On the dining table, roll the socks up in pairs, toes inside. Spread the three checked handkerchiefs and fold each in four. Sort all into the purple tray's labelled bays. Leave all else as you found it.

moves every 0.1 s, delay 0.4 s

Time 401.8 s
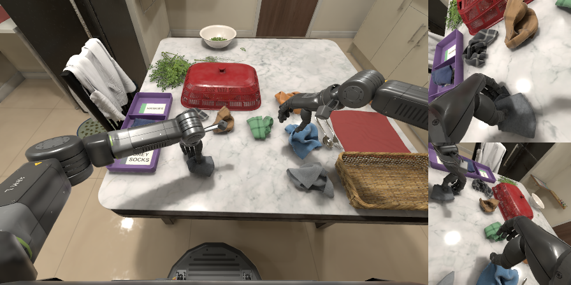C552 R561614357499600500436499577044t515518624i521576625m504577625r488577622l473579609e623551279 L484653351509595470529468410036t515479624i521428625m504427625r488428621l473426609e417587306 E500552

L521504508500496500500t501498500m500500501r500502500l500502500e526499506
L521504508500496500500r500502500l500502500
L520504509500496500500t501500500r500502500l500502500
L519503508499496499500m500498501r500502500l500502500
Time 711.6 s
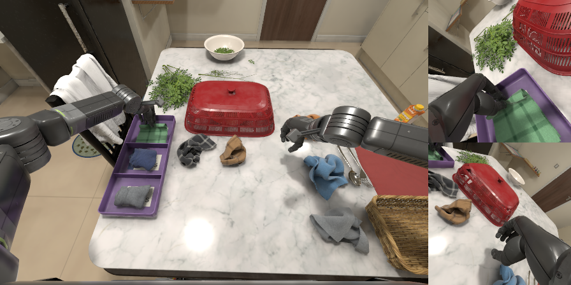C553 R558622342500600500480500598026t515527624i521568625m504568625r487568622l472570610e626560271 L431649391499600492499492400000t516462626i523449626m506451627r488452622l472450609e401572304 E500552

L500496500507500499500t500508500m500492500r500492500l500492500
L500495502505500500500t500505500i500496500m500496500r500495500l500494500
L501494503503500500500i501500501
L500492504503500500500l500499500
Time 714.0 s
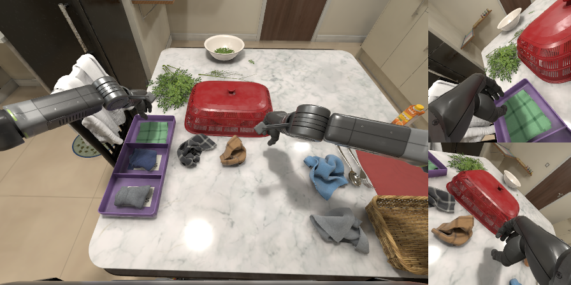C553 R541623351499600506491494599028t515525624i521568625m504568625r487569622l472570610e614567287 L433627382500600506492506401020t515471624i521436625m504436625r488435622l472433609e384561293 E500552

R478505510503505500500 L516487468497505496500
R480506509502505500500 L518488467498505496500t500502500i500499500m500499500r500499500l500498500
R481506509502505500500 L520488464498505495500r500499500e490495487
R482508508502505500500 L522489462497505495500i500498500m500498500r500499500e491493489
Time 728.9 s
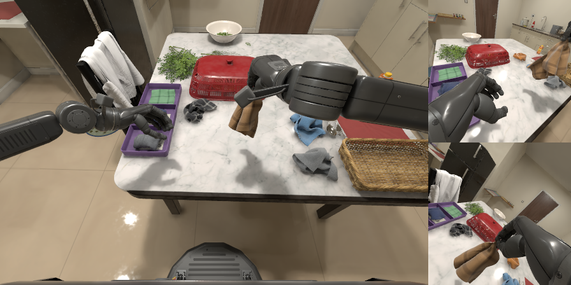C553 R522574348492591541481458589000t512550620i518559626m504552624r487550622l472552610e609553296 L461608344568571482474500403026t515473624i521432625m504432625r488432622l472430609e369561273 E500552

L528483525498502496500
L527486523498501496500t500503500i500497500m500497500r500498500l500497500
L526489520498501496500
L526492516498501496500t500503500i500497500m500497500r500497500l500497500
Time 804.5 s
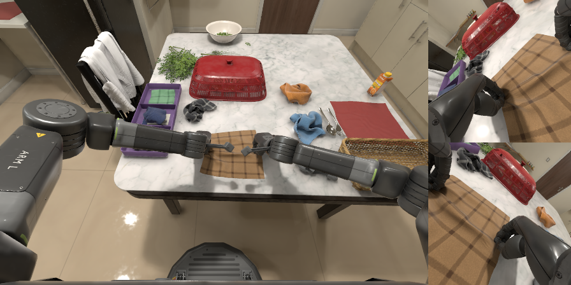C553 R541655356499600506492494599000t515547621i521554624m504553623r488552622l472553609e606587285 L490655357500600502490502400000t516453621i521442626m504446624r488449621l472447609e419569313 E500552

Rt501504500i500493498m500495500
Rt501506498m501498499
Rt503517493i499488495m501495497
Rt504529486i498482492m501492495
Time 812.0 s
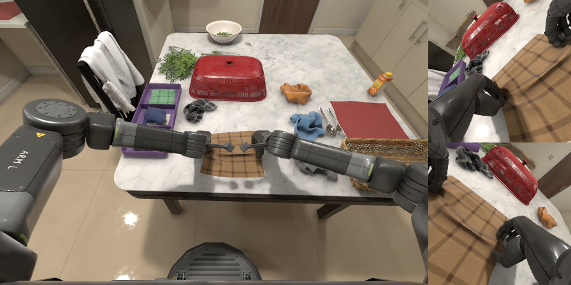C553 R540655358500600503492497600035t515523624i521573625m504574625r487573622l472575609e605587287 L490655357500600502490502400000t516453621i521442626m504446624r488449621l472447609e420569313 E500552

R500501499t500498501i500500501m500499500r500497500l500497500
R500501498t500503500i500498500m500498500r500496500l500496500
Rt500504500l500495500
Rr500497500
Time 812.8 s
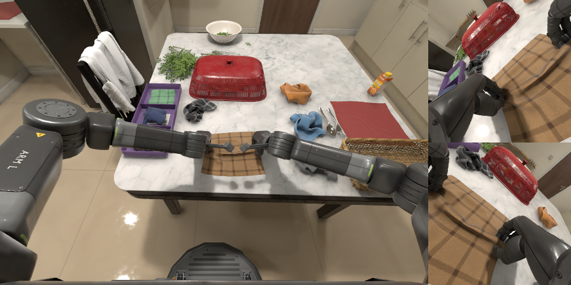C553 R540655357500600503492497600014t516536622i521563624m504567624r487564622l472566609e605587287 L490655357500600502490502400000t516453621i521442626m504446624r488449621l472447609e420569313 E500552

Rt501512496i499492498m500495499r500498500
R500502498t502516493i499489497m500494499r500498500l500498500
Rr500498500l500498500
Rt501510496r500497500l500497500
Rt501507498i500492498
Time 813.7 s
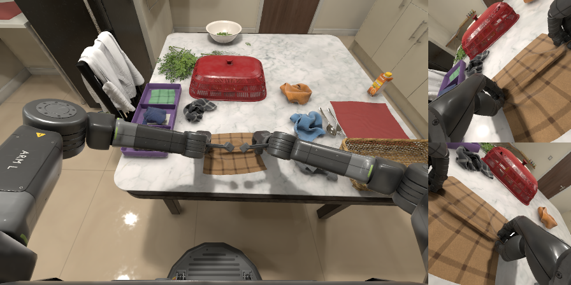C553 R540655358500600504492496600000t516546620i520559624m504560624r487559622l472561609e605587286 L490655357500600502490502400000t516453621i521442626m504446624r488449621l472447609e420569313 E500552

R500501499t500503499i500495499m500498500
R500502499t501506498i500494499
R500502498499500499500
Rr500499500
Rt500504499i500496499l501499500
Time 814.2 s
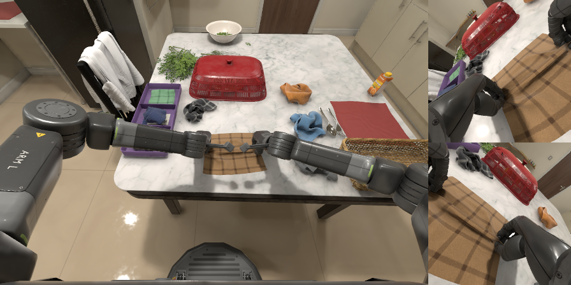C553 R540655357499600504492496600000t516543621i520557624m504560624r487556622l472558609e605587286 L490655357500600502490502400000t516453621i521442626m504446624r488449621l472447609e420569313 E500552

Rt500505498i500495498m501498499r500499500
Rt501513495i500491497m501496499r500499500
Rt502517493i500489496m500495498
R500502498t503521489i499486494m500493497
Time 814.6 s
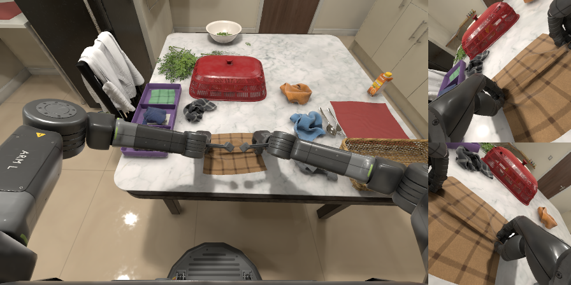C553 R540655358500600504492496600000t516543622i521557624m504559624r487555622l472557609e605587287 L490655357500600502490502400000t516453621i521442626m504446624r488449621l472447609e420569313 E500552

R500502498t503522489i499485494r500499500l500499500
Rt502522489
R501501498m501493497
Rt502523489i498484494m501492497r500499500l500499500
hold
Rt502523488
Ri500483493m500491496r500499500l500499500
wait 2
R500501499500500500500t502523488
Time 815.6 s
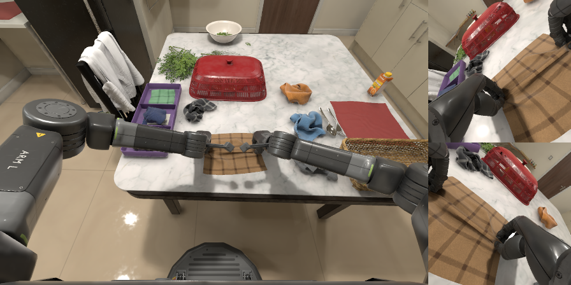C553 R540655357500600504492496600000t516545622i520557625m504559625r487553622l473555609e605587286 L490655357500600502490502400000t516453621i521442626m504446624r488449621l472447609e420569313 E500552

hold
R499497498499500500500t502523488 L499495499
R499492498498499500500 L499491499499501500500
R499488498r500499500 L500488500
R500485498499499499500m501492497l500499500 L500486499
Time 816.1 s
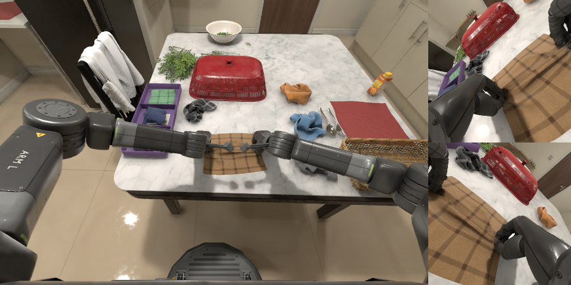C553 R540655358500600504492496600000t517545622i523557625m504558625r487552622l473554609e605587286 L490655357500600502490502400000t516453621i521442626m504446624r488449621l472447609e419569313 E500552

R499485497498499500500 L500485498499501500500
R499484498 L499485499
R500483497499500500500t502523488i497482493 L499484499
R500482497 L499483498e498487502
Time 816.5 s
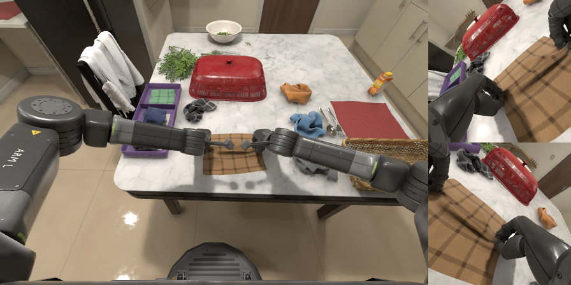C553 R540652357500600502491498600000t517546622i523557625m504557625r487552622l473554609e606586286 L490651357500600501489501401000t516453621i521442626m504446624r488449621l472447609e419567313 E500552

R500480497m501491496 L499481497
R499479496t502523488r500499500 L499479496
R499478496l500499500 L499478496
R500478495e504488502 L500478495
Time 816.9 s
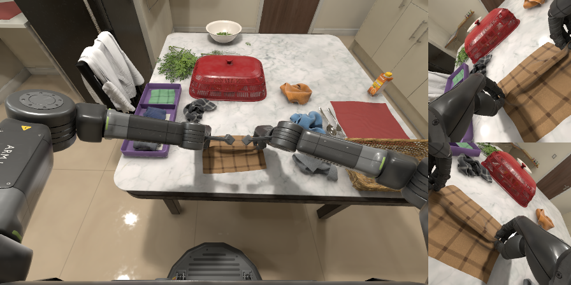C553 R541645356500600500491500600000t517546622i522557626m504557625r487551622l473553609e608582287 L490644356500600500489500401000t516453621i521442626m504446624r488449621l472447609e417562313 E500552

R500479495 L500479494
R499479494i497481492 L499479494
R499478492498500500500 L499478492498500500500
R499477490497500499500t503523488 L499476490497500501500
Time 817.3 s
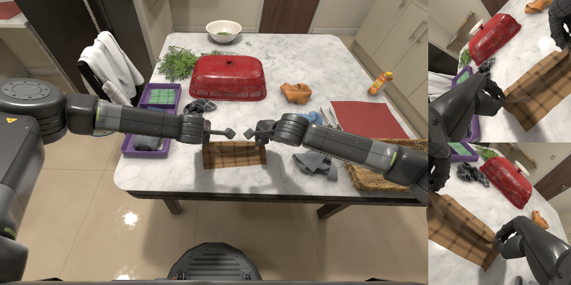C553 R540637355500600500491500600000t517546622i522557626m504558625r487551622l472553609e609580287 L490637355500600500489500401000t516453621i521442626m504446624r488449621l472447609e415558314 E500552

R500477487497500499500 L500477487497500501500e498482500
R499478485497500500500m501490495 L499478485497500500500
R499480484496500500500 L499481484497500500500
R499485483496500499500 L499486483496500500500
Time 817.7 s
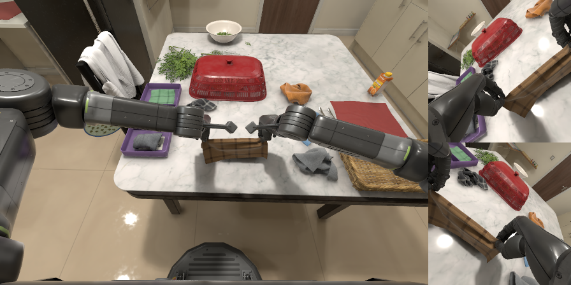C553 R540629352500600499491501600000t514547621i518558626m504557626r488551622l472552609e611576287 L490628353500600499489499401000t516453621i521442626m504446624r488449621l472447609e413554313 E500552

R499490484497500499500 L500491483496500501500
R499494484497500500500 L499494483497500501500
R499496482496499500500 L500496483497500500500
R500497481 L499497482497500500500
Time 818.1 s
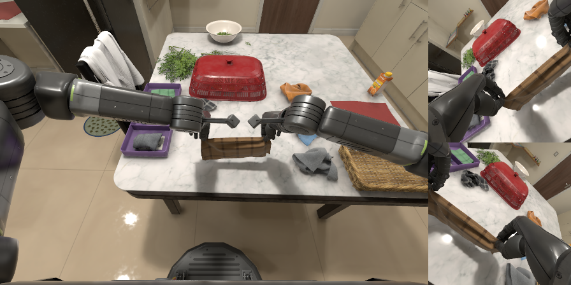C553 R540620345501600493491507599000t514547621i517558626m504557626r488551622l472552609e613571287 L489620346500600494489494401000t516453621i521442626m504446624r488449621l472447609e411547313 E500552

R500497481497500499500e504495497 L500497481496500500500
R499498482497500499500 L499498482
R499498489498500500500 L499498489498500500500
R499499496499500500500
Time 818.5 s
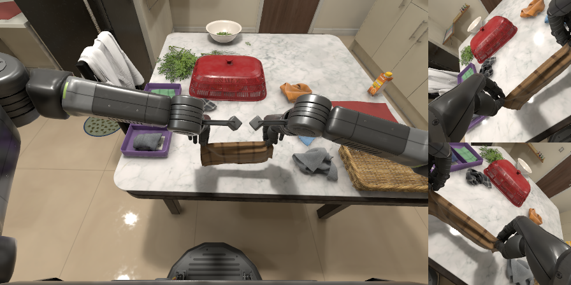C553 R540618338501599489490511599000t514547621i517558626m504557626r488551622l472552609e615570285 L489618339499599489489489401000t516453621i521442626m504446624r488449621l472447609e410546312 E500552

hold
hold
R499499499
hold
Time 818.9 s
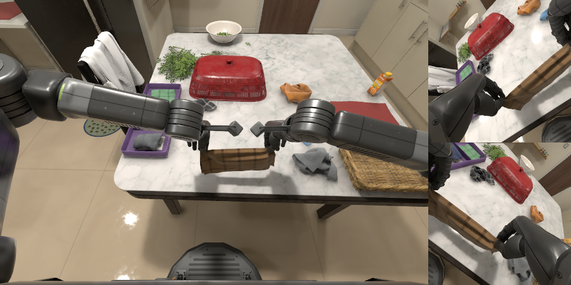C553 R540618334501599486490514599000t514547621i517558626m504557626r488551622l472552609e615569285 L489618334499599486489486402000t516453621i521442626m504446624r488449621l472447609e410546312 E500552

hold
R499499498
hold
hold
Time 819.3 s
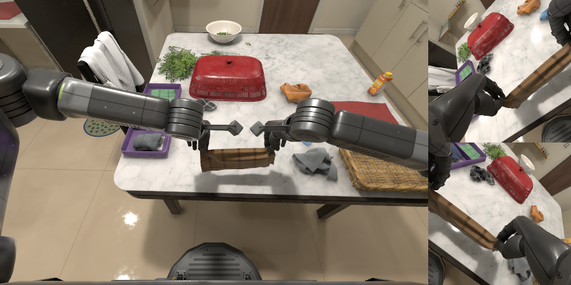C553 R540618334501599486490514599000t514547621i517558626m504557626r488551622l472552609e615569285 L489618334499599486489486402000t516453621i521442626m504446624r488449621l472447609e410546312 E500552

hold
hold
hold
hold
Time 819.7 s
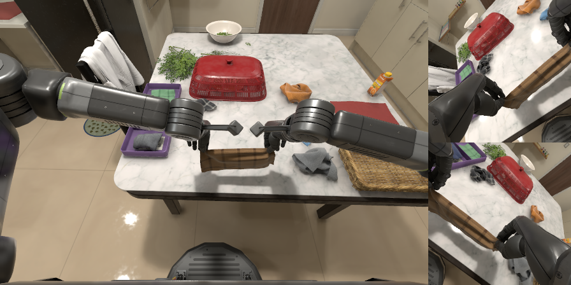C553 R540618333501599486490514599000t514547621i517558626m504557626r488551622l472552609e615570285 L489618334499599486489486402000t516453621i521442626m504446624r488449621l472447609e410546312 E500552

hold
hold
hold
hold
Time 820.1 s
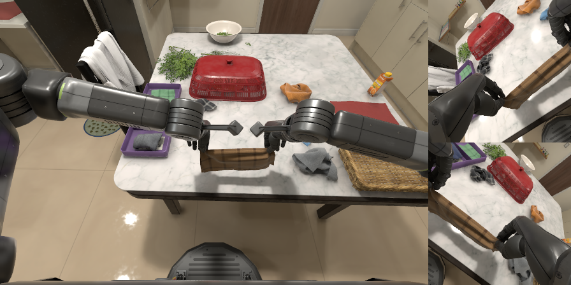C553 R540618333501599486490514599000t514547621i517558626m504557626r488551622l472552609e615570285 L489618334499599486489486402000t516453621i521442626m504446624r488449621l472447609e410546312 E500552

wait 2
R499500489497500500500 L499501490498501501500e499498500
R498502480494499500500 L498503481495503501500e500497500
R497504475493499499500 L498505476493504501500
R498505475493499499500 L497507476492504501500
R498505476493499499500 L498507476492502501500
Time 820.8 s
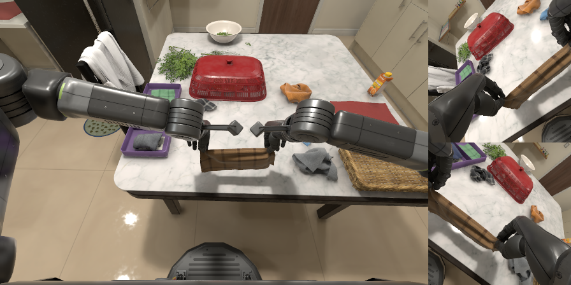C553 R540618333501599486490514598000t514547621i517558626m504557626r488551622l472552609e615570285 L489618334499599486489486402000t516453621i521442626m504446624r488449621l472447609e410546312 E500552

R499508476492500499500 L499509476492501502500
R499510476491500499500 L500510476491500502500
R500511477491500499500e499501498 L500511477492500501500
R499512480494500499500 L499512479494500501500
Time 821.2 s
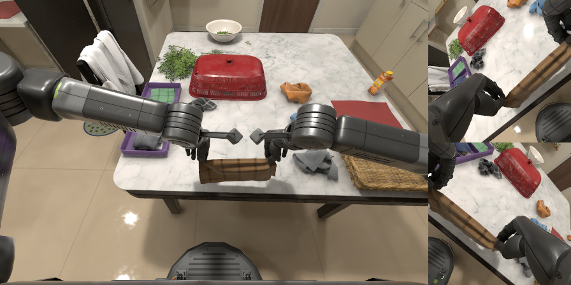C553 R540619323502597476489524597000t514547621i517558626m504557626r488551622l472552609e616570284 L489620324496597476484476404000t516453621i522442626m504446624r488449621l472447609e410545312 E500552

R499512482 L499511482
R499513485498500500500 L499513486
R499513490 L500514490499500500500
R499517494 L499518494
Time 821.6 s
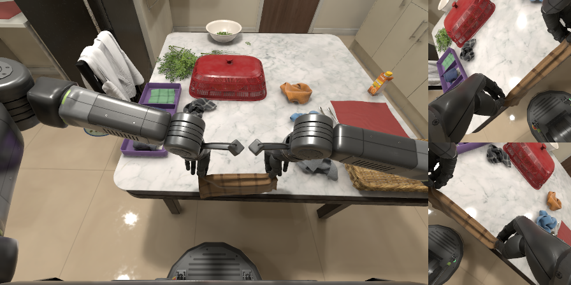C553 R539625313504593464490536593000t514547621i517558626m504557626r488551622l472552609e616572283 L488625314494593465485464408000t516453621i522441626m504446624r488449621l472447609e411549313 E500552

R499520499 L499520499
R499518505 L499517505e502508500
R499512511 L499512511e501504500
R500508520 L499509520e500502500
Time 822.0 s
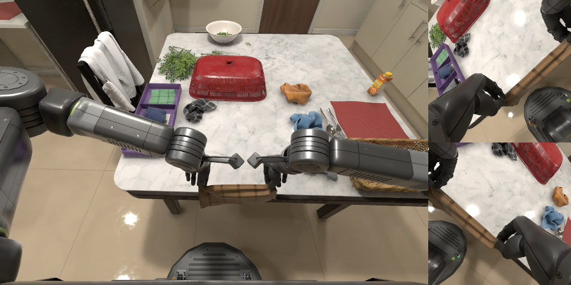C553 R539632308504593463490537592000t514547621i517558626m504557626r488551622l472552609e616575281 L488632310493593463485463408000t516453621i522441626m504446624r488449621l472447609e412554313 E500552

R500507526 L500507526e502500501
R499506530 L500506530
R499506529 L499506529
R500506527 L499506527
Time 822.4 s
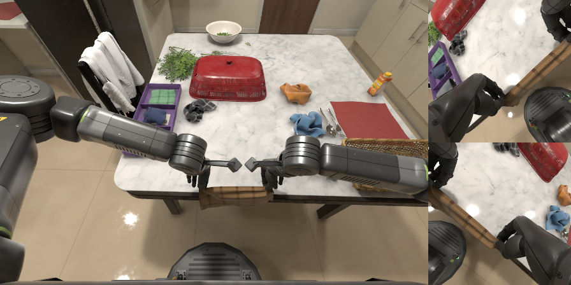C553 R539638313504593462490538592000t514547621i517558626m504557626r488551622l472552609e615577282 L488638314493593463485462409000t516453621i522441626m504446624r488449621l472447609e413557313 E500552

R500506525 L499506525
R499506523 L500506523
R499506523 L499506523
R500506523e491499510 L499506523
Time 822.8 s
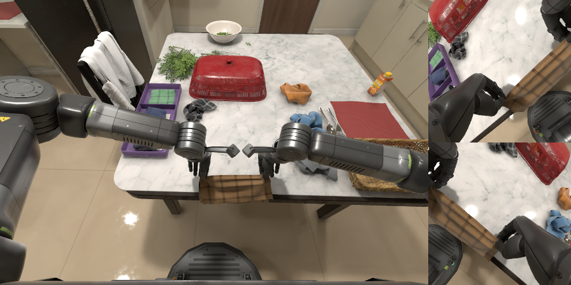C553 R539641323504593462490538592000t514547621i517558626m504557626r488551622l472552609e612578284 L488641325493593463485462409000t516453621i522441626m504446624r488449621l472447609e414557313 E500552

R500506523 L500507523
R499506523 L500507523e508503502
R499506523 L499506523e508502502
R500505524 L499505525e509503502
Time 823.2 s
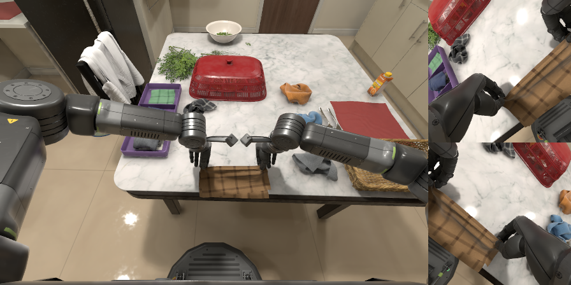C553 R540644335504593462490538592000t514547621i517558626m504557626r488551622l472552609e607579289 L488644336493593463485462409000t516453621i522441626m504446624r488449621l472447609e416559314 E500552

R500506525 L500506525e511505502
R499506525 L499506525
R500506524 L500506524
R500505522 L499506522
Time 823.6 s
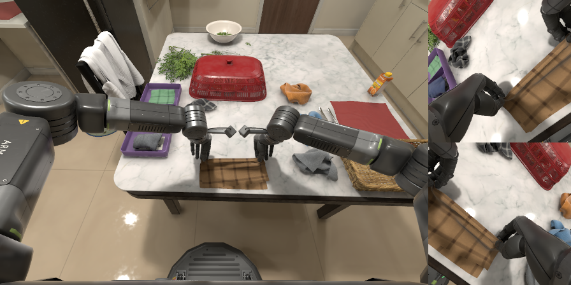C553 R539647343504593462490538592000t514547621i517558626m504557626r488551622l472552609e604579292 L489647345493593463485462409000t516453621i522441626m504446624r488449621l472447609e419560314 E500552

R499505520 L500505520
R499504518 L499504518
R500504515 L500504515
R500503513 L499503513
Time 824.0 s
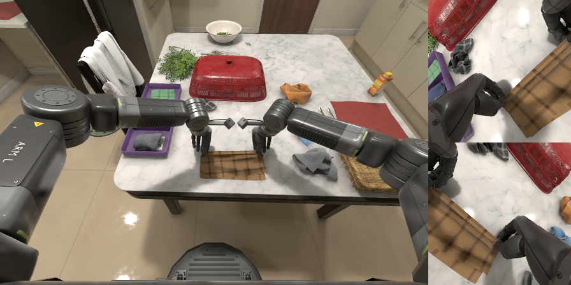C553 R540650354504593462490538592000t514547621i517558626m504557626r488551622l472552609e599580296 L489650355493593463485462409000t516453621i522441626m504446624r488449621l472447609e424563315 E500552

R500503511 L499503510
R499501506 L499502506
hold
hold
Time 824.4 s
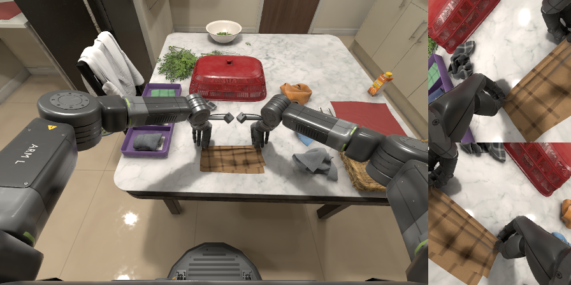C553 R540652362504593462490538592000t514547621i517558626m504557626r488551622l472552609e592581299 L489652363493593463485462409000t516453621i522441626m504446624r488449621l472447609e429567315 E500552

hold
hold
hold
hold
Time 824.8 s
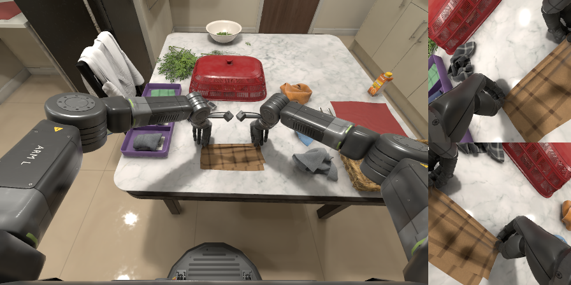C553 R540653364504593463490538592000t514547621i517558626m504557626r488551622l472552609e591582300 L489653365494593463485462409000t516453621i522441626m504446624r488449621l472447609e430567315 E500552

R500499500 L500499500
hold
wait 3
Rt504520490i502481492m501491495 L499499499501500500500t503480490i498518493r500499500
R499499499501499500500t503508497i502488496m501495497r500503500l500503500 L499499500t501492496i499511496m500502499r500496500l500496500
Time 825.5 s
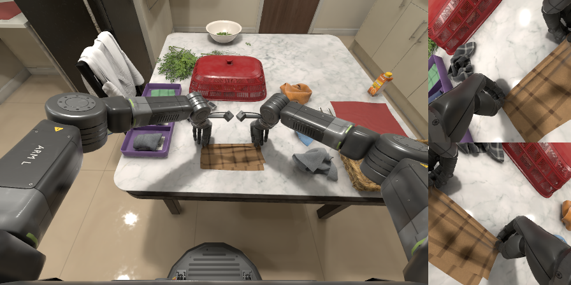C553 R540653364504593463490538592000t514547621i517558626m504557626r488551622l472552609e591582300 L489653365493593463485463409000t516453621i522441626m504446624r488449621l472447609e431567315 E500552

Rt501492502i502498499m500501499r500507500l500505500 L499499500501500499500t500508502i500502499m500497501r500492500l500495500
R500499500502500500500t500488503i502500499r500507500l500505500 L499498501501500499500t500512503i500501499m500496501l500494500
Rt499482503i502505499m500505499r500508500l500508500 L499498501502500499500t499517503i500496499m500492501r500492500l500492500
R500498500t500490502i502503500m500502500r500504500l500505500 L499498501t500510502i500497500m500496501r500497500l500495500
R500498500501500499500t500492500i501507500m500506500r500507500l500509500 L499498501t500507500i500494500m500494500r500494500l500493500
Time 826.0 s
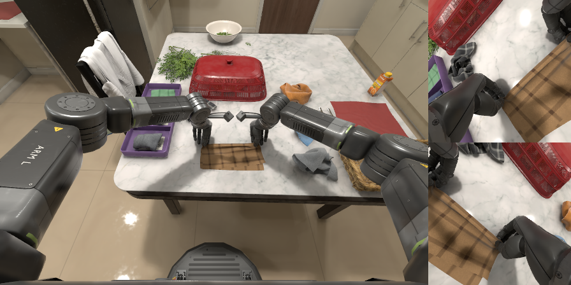C553 R540653364504593463489537592000t516546622i520558626m504558626r488554622l472555609e591582300 L489653366494593464485463408000t515454621i521441626m504445624r488445621l472444609e430568315 E500552

R500497501502500499500t500498500i500502500m500503500r500504500l500505500 L499496502502500500500t500502500i500497501m500498500r500497500l500497500
R500492502504500500500t500497500i499504500m500504500r500505500l500505500 L499492504504502499500t500504500i500495501m500495500r500494500l500494500
R500485504506500501500m500503500l500503500 L499487505506505499500t500502500i500498500m500498500r500498500l500497500e493490501
R500481505507500501500i500502500r500502500 L499483504507506499500t500505500i500495500m500495500r500495500l500495500e491487501
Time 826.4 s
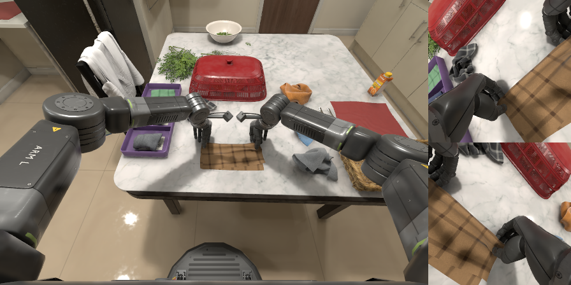C553 R540653364504594465489535593015t515531625i522561625m504561625r487561622l472562609e592582300 L489653366495594466485465408014t515468625i521439625m504439625r487439621l472437609e430567315 E500552

R501481503508499501500t500501500i500499500m500500501r500499500l500500499 L499480503507506498500t500502500i500499500m500499500r500499500l500499500e488487500
R502485500508500501500t500501500i500499500r500499500l500499500 L497481501506507498500t500504500i500496500m500496500r500496500l500497500
R501491495508500501500t500502500i500498500m500498500r500498500l500498500 L495483499505509498500t500502500i500498500m500498500r500498500
R500494489508500501500t500504499 L492485497505509498500t500503500i500497500m500497500r500497500l500497500
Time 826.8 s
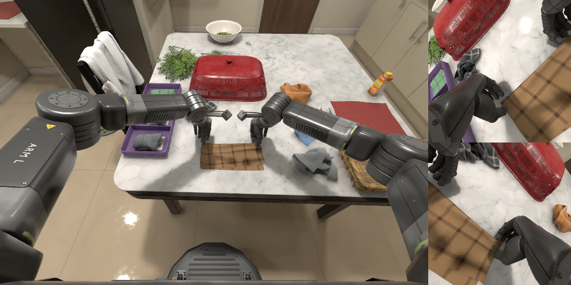C553 R540648366503596472489528595023t515528624i521566625m504566625r487566622l472568609e594580299 L489648369494596473479472406023t515472624i521434625m504434625r487433621l472431610e427564315 E500552

R500495484508500501500t501509498i500496499m500498499r500498500l500497500e516499488 L490485496505509498500
R501497479508500501500t500502500i500499500m500499500l500498500 L488486494505509498500t500502500i500498500m500498500
R501498478507500501500t500505498i500497499m500498499 L487488493504508499500r500499500
R500499484504500501500t499497501i500500501m500499500 L491492495502505499500
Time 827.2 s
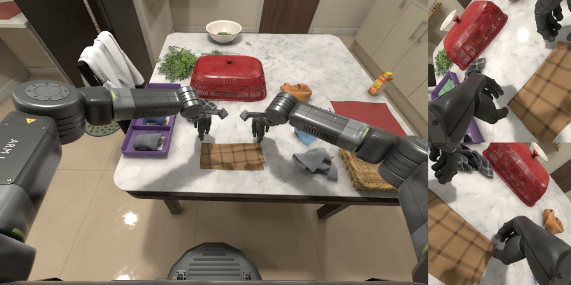C553 R541644366502598482489518598020t515529624i521564625m504565625r487565622l472567609e598579297 L487642369494598480469479407030t515476624i521431626m504431625r487430621l472428610e422560315 E500552

Rt500501500i500499500
Rt501505499i500497499m500499500
Rt500497501i500501500
hold
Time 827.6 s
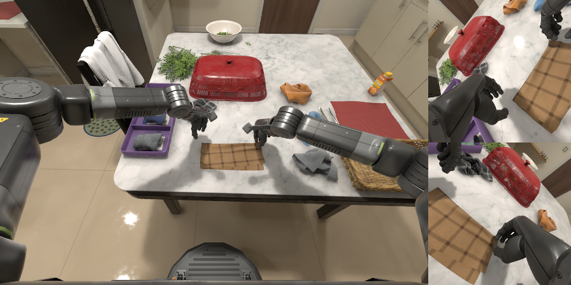C553 R541643359501600493488507599012t515535623i521561625m504563625r488563622l472565609e605580291 L483637368494599488458486410034t515477624i521429626m504429625r487428621l472427610e413557313 E500552

R498500496502500500500i500503501m500501501l500501500
R494504491503500500500
R492508488504500500500t500498500i500501500r500501500 L499499499
R492509488505500500500m500501500
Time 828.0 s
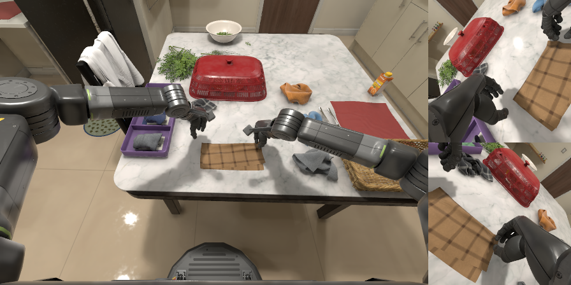C553 R541644358501600493488507599012t515535624i521561625m504562625r488563622l472565609e606580290 L483637368495599487457486411034t515478624i521428626m504428625r487428621l472427610e412557312 E500552

R494509489505500501500i500501500r500501500l500501500
R496509492505500501500t500499500i500501500r500501500
R498509494504500501500
R499510496502500500500
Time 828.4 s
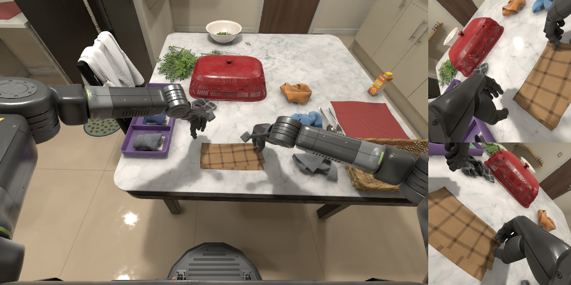C553 R538646355501600498488502599018t515530624i521563625m504563626r487564622l472566609e606583288 L483637368494599487458486411034t515478624i521428626m504428625r487428621l472427610e412557312 E500552

R500509497
R499509498
R499507499
hold
